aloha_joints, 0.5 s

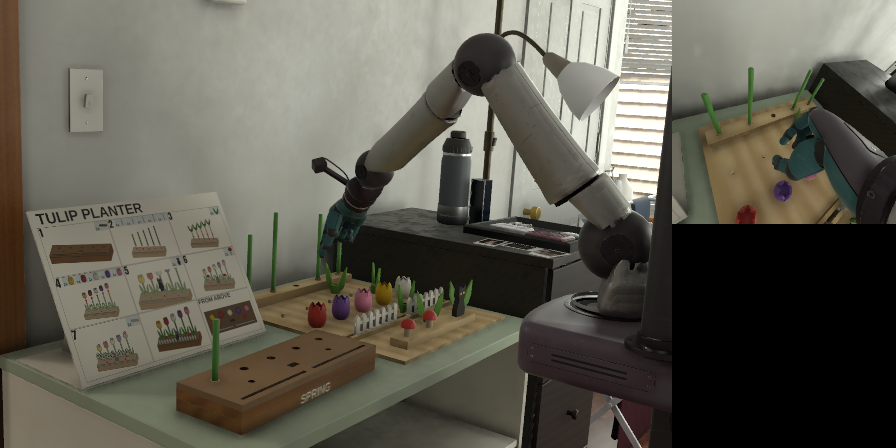R joints -20 40 -32 92 14 14 45, 685 -50 147, 27 23 -93, 65 -76 0, 9, tips 15 30 124, 15 64 125, 6 43 74, -10 40 66, -21 39 60. Torso joints 612. Base. Camera -331 1245 495, 60 -78 -17, -79 -61 5
[-0.345, 0.701, -0.554, 1.599, 0.243, 0.238, 0.792, 0.09, 0.015, 0.030, 0.124, 0.015, 0.064, 0.125, 0.006, 0.043, 0.074, -0.010, 0.040, 0.066, -0.021, 0.039, 0.060, 0.612, 0.000, 0.000, 0.000]

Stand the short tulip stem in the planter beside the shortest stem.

[0.129, 0.838, -0.267, 1.304, 0.267, 0.296, 0.526, 0.10, 0.015, 0.030, 0.124, 0.015, 0.064, 0.125, 0.006, 0.043, 0.074, -0.010, 0.040, 0.066, -0.022, 0.040, 0.060, 0.612, 0.000, 0.000, 0.000]
